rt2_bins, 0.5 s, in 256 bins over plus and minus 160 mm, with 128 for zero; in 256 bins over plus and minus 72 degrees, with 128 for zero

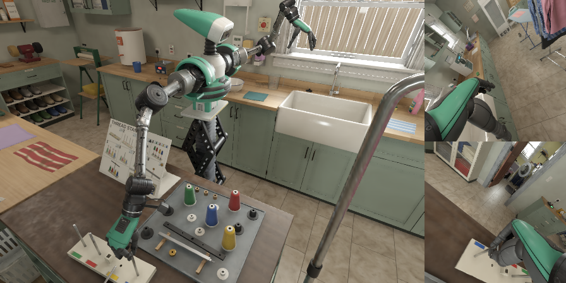R 138 -882 146, 2 -1 -100, -4 -100 0, 0, tips 14 35 125, 16 53 126, 6 44 66, -10 40 58, -21 39 54. L 424 230 600, 0 1 -100, -100 0 0, 96, tips 15 12 123, 21 -106 124, 4 -106 125, -13 -107 122, -28 -104 102. Base. Camera 536 -1153 826, -35 77 -53, 91 42 1

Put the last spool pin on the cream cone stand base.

0 128 128 126 128 128 128 253 127 120 130 127 133 131 128 128 128 128 128 128 127 128 128 128 128 128 128 128 128 0 128 128 128 128 128 128 128 128 128 128 128 128 128 128 128 128 128 128
